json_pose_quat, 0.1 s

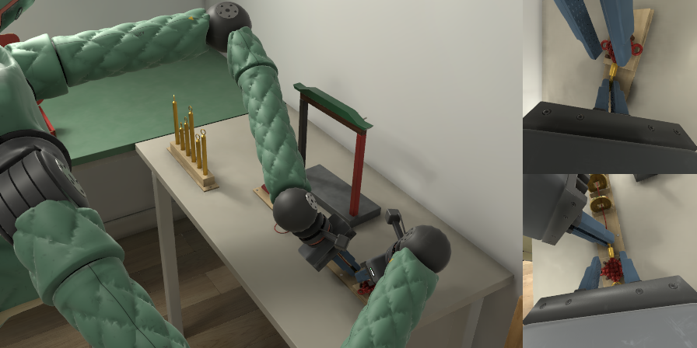R 667 -371 53, -2 64 -77, 100 2 -1, 34. L 663 -318 28, 57 -23 -79, -81 -2 -59, 6. Camera 4 -1129 938, 40 74 -55, 88 -47 0
{"right": {"position": [0.667, -0.371, 0.053], "rotation": [0.246, -0.659, -0.670, -0.238], "gripper": 0.034}, "left": {"position": [0.663, -0.318, 0.028], "rotation": [0.138, -0.649, 0.687, -0.295], "gripper": 0.006}}

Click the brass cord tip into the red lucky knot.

{"left": {"position": [0.663, -0.321, 0.027], "rotation": [0.138, -0.649, 0.687, -0.296], "gripper": 0.000}}
